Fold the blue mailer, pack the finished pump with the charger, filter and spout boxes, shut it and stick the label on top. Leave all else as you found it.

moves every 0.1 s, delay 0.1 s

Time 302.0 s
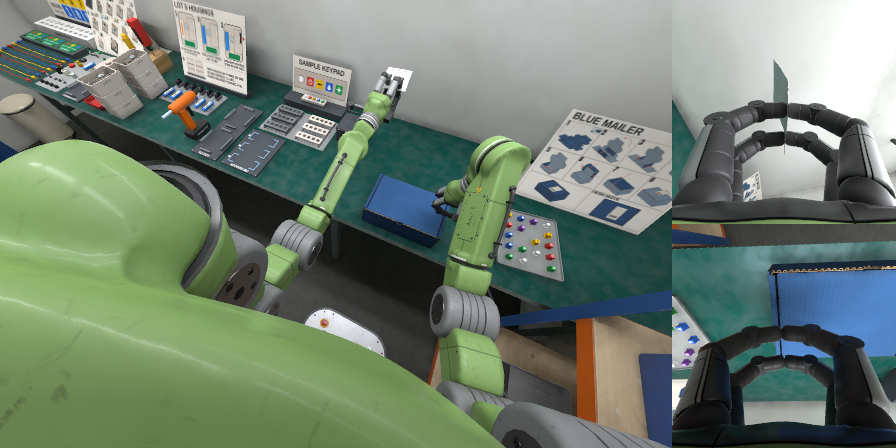C562 R584642339508598516410500544000t518491630i518505630m482506630r482493630e561615262 L544597419550480584488402484000t518508629i518496628m482495629r482507630e478618298

Re500501501 L499511455491490497500e491471465
Re500502501 L500519459488493500500e489489471
L503525462485496503500e488503475
L506527462485500505500e488507478
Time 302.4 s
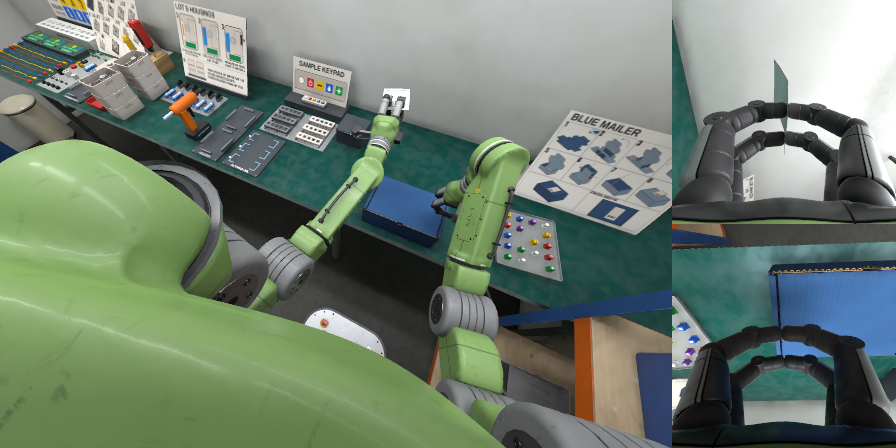C562 R584643339508598516410500544000t518492630i518505630m482506630r482493630e561616263 L544602401536489592485401494000t518508629i518496628m482495629r482507630e473608282

Ri500498499e500498500 L508527461485503506500e487506481
L509525460485505507500e487504483
L510525458485507508500e487502485
L510523459486508507500e488502487
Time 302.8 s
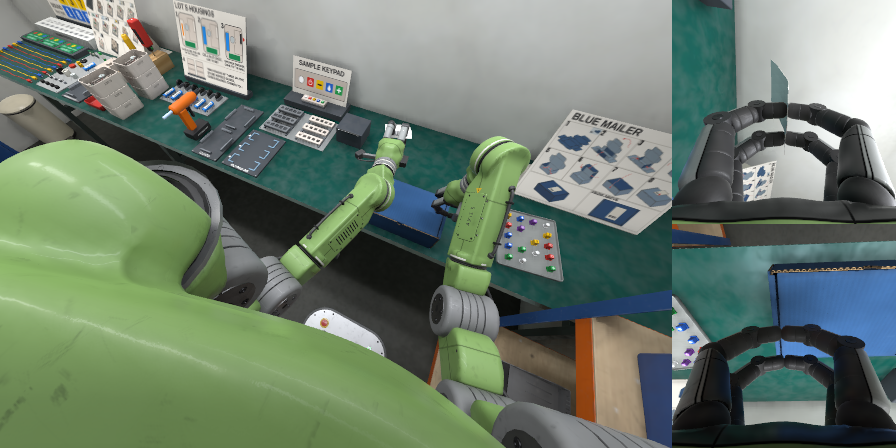C562 R584643339508598516410500544000t518492630i518505630m482506630r482493630e561615262 L547614384539513591494402517000t518508629i518496628m482495629r482507630e467610273

L509520461488509507500e489505489
Re500497498 L510520456487511508500e488507490
L511521450486514509500
L509517454488513507500
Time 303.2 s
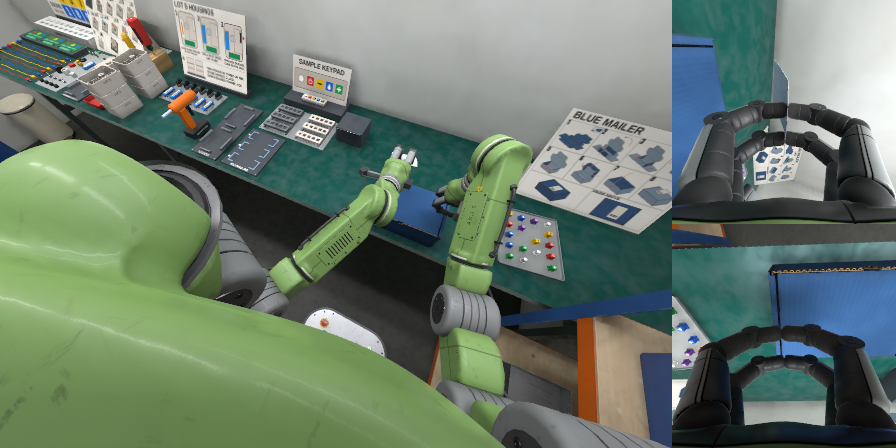C562 R584642339508598516410500544000t518492630i518505630m482506630r482493630e561614262 L552623366548535581508407536000t518508629i518496628m482495629r482507630e462611268

L506511465492511505500
Rr500502499 L503505480495507503500
L501502493
hold
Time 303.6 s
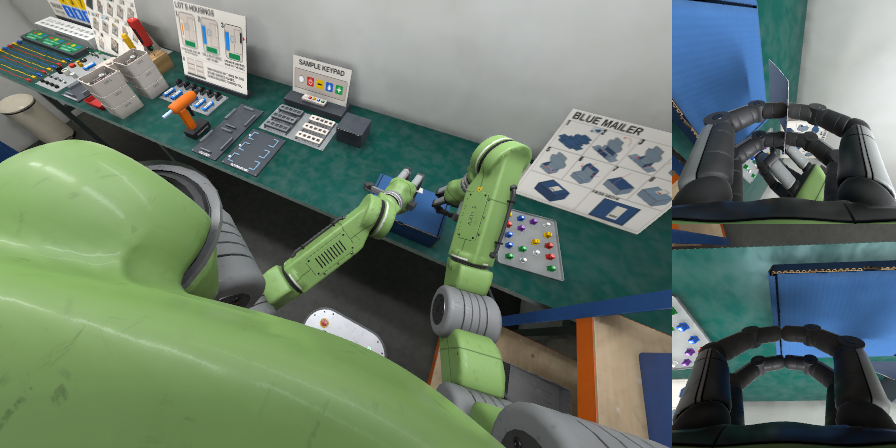C562 R585642339508598516410500544000t518492630i518505630m482506630r482493630e561614262 L555629351555549567522413545000t518508629i518496628m482495629r482507630e457609265

hold
L499499499
hold
hold
